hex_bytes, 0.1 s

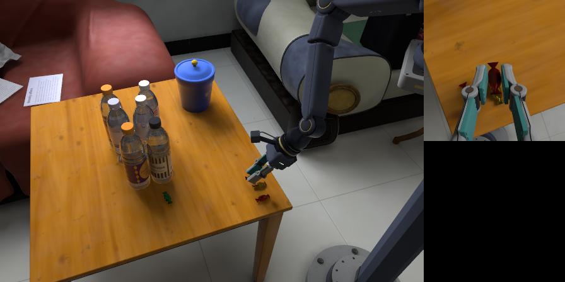R 126 768 624, -56 83 0, -1 -1 100, 17. Camera 1355, 1 71 70, 100 -1 0

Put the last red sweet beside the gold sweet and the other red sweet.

7E27A588881B7FF7D3D80
